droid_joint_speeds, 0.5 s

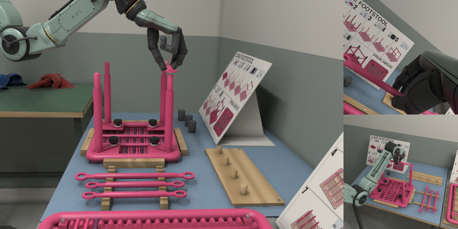R joints 15 32 94 13 -82 -15, 761 -114 254, 15 1 -99, 99 5 15, 9, tips 20 42 149, 31 69 151, 8 70 149, -14 51 67. Torso joints 706. Base. Camera 757 -1099 372, 2 96 -27, 100 -1 3

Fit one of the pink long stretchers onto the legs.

[0.00, -0.02, -0.07, 0.01, 0.03, -0.02, 1.00, 0.000, 0.000, 0.000, 0.000, 0.000, 0.000, 0.000, 0.000, 0.000, 0.000, 0.000, 0.000, 0.000, 0.000, 0.000, 0.000]
